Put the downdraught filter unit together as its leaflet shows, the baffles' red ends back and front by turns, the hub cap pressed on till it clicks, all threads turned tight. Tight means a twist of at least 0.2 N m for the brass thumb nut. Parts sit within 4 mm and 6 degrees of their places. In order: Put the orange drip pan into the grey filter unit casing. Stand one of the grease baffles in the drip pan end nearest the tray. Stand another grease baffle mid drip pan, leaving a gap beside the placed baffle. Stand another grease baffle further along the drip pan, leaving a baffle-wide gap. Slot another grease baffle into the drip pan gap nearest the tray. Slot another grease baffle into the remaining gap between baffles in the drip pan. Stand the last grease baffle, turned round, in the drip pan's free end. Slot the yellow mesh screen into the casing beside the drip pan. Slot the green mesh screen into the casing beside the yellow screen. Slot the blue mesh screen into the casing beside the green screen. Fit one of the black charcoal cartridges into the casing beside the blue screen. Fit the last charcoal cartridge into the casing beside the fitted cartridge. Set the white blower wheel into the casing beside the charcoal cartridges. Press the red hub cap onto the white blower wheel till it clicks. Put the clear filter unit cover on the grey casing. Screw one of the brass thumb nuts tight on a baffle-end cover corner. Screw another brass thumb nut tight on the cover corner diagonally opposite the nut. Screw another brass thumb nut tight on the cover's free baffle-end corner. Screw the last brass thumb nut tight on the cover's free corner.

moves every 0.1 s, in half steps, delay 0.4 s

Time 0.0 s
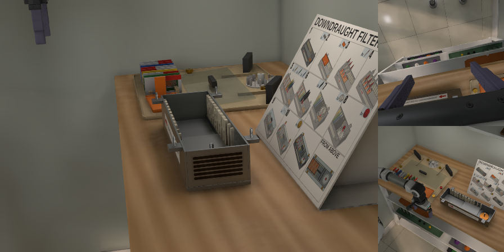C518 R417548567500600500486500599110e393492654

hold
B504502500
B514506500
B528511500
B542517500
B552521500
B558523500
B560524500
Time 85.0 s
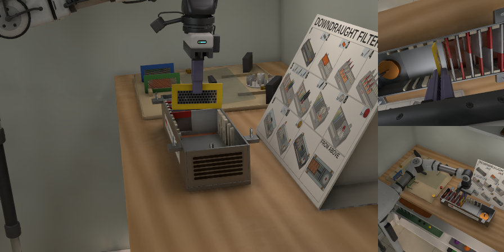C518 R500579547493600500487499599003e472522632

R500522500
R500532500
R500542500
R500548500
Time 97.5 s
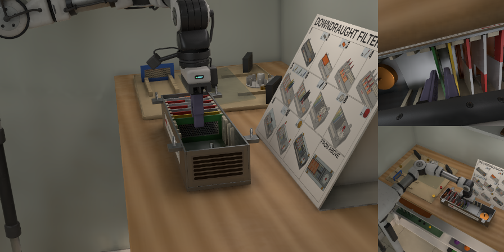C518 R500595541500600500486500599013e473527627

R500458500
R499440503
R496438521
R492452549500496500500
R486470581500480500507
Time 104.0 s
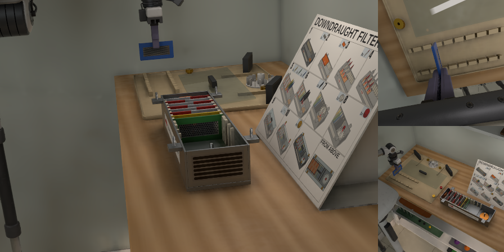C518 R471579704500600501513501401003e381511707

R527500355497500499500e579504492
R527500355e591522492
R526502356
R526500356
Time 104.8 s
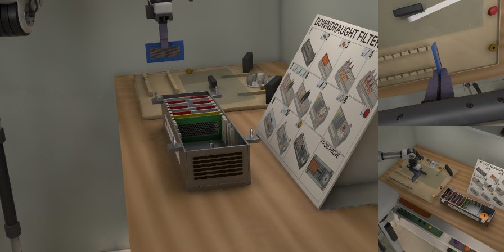C518 R480573651500600500513500401003e407510704

R526500356
R526500356
R526500356
R528498357
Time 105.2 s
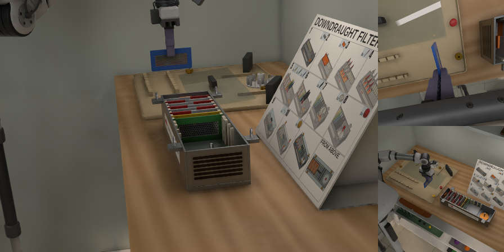C518 R485573622499600500513500401003e430511693

R526498356
R526498356
R526502356
R528502357
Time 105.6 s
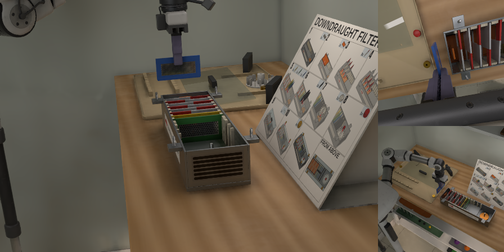C518 R490573593499600501514501401003e450509674

R526506365
R525510378
R518518403
R514528433
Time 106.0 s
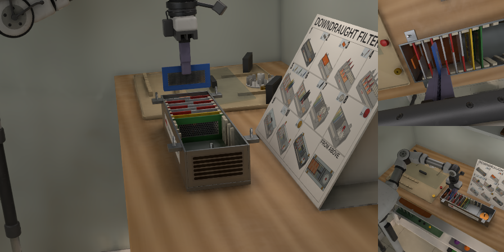C518 R495573564499600501513501401003e464509649

R509528464
R504518488
R502506499
hold
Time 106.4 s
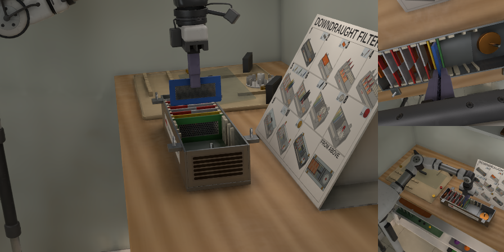C518 R499575539499600501513501401003e470513625

hold
hold
R500504500499500498500
R500510500
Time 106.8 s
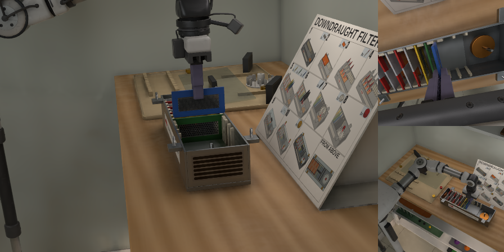C518 R500579535500600500514500401003e471515620

R501516502
R503518501
R500522500
R500526500
R500536500
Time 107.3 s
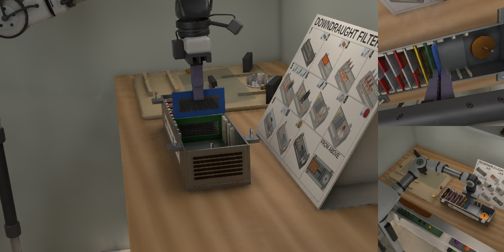C518 R500580535501600500513500401003e471515621

R500544500
R500544500
R500540500
R500530500e504522500
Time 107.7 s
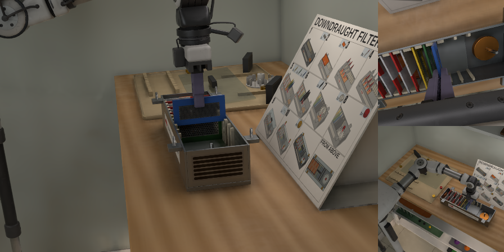C518 R501584535501600500513500401003e471517621

R500522500
hold
R500504500
hold
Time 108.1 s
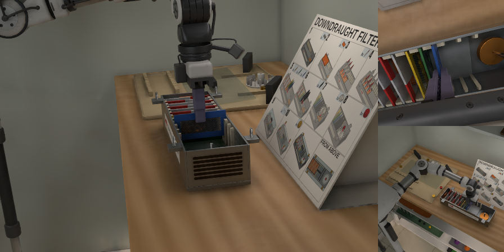C518 R501592535500600500514500401003e472521620

hold
R500500500500500500510
hold
hold
hold
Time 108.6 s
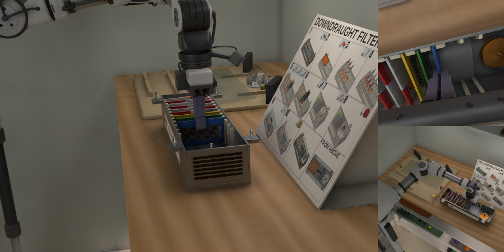C518 R501595535500600500513500401003e473524621

hold
hold
R500492500
R500480500
R500460500
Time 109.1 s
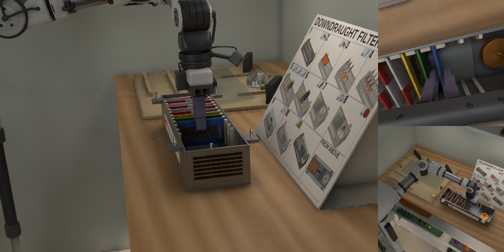C518 R501595535500600500513500401013e473524621

R500438500
R500432500
R500444500
R500468500
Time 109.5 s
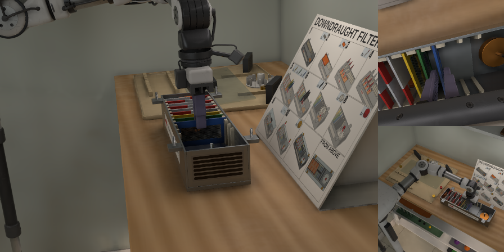C518 R501594535501600500513500401013e473523621

R500486500
hold
hold
hold
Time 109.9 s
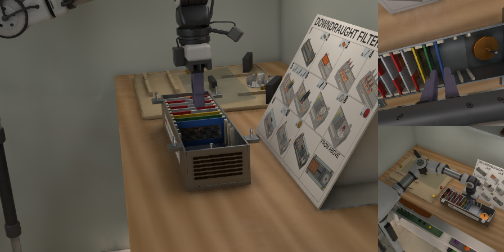C518 R501582535501600500513500401013e471517621

B504500500
B517501500
B534501500
B547501500
B549501500
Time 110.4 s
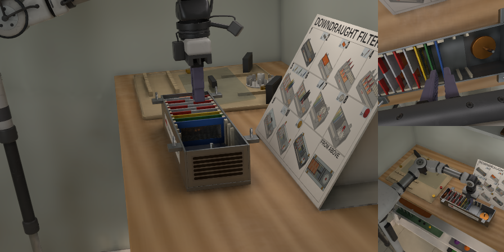C518 R501580535501600500513500401013e471516621

B541502500
B525501500
hold
hold
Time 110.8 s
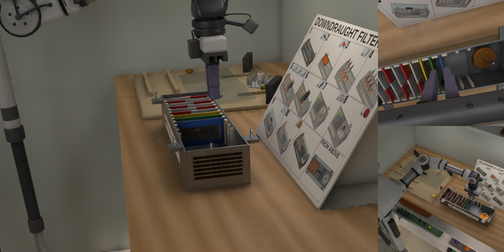C518 R511580537501600500513500401013e482516623

hold
hold
hold
hold
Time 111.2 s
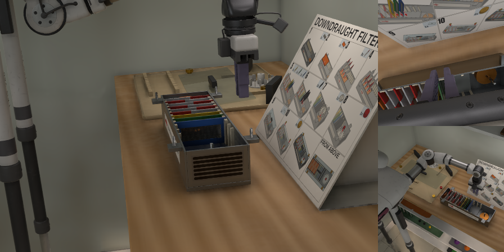C518 R524580539500600500514500401013e494516625

hold
R501498513
R505496532500498500521
R509496565500490500500
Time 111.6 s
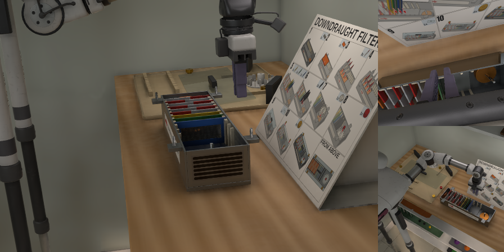C518 R523580539500600500513500401013e493516625

R511496592500478500500
R516498619500464500500
R518500634500456500500
R522500641501452502500
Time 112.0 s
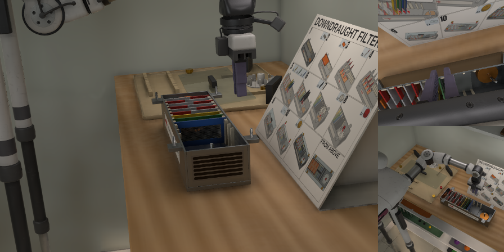C518 R523580542501600500514500401013e493516627

R528500640501452502500
R536500637501452502500
R544500635500452500500
R552500632500452500500
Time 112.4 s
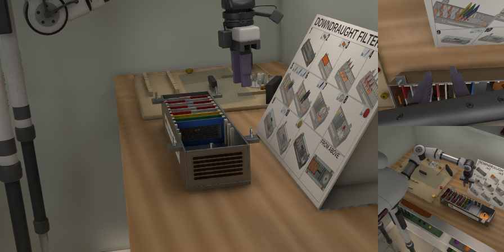C518 R526579563501600500535499406034e489513646

R559500630500452500500
R566502626501452502500
R568506620500454500500
R562516607500462500500
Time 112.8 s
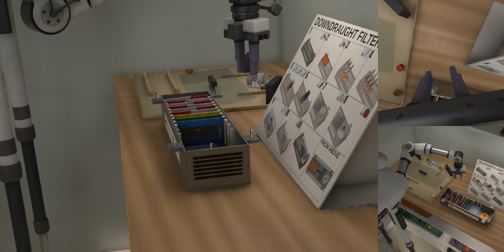C518 R533579591500600500564500423034e481511665

R553526592500472500500
R535536563
R520542537502494499500
R508530514
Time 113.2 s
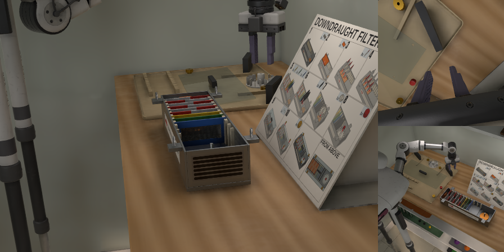C518 R546580616500600500586500448034e476512674

R505516504
hold
hold
hold
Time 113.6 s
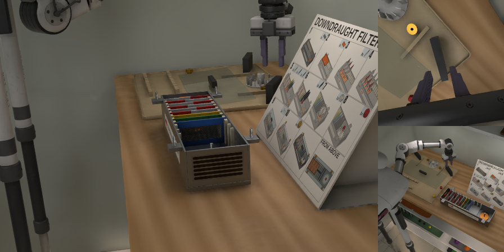C518 R554586630500600500592500460034e476516676

hold
R498512501499500503500
R497526502
R497542502
R498546501501498502500
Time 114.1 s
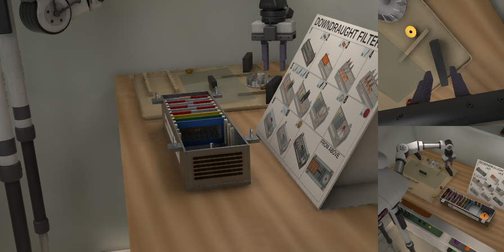C518 R554588630500600500592500460034e477517676

R499542503
R500532500
R500520500
R500508500
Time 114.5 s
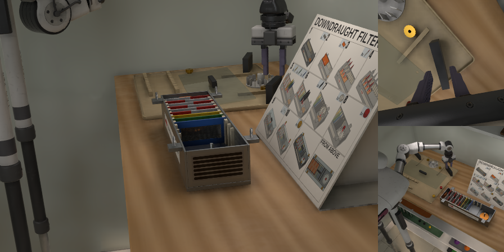C518 R554593631499600500592501460034e477520676

hold
hold
R500500500500500500466
hold
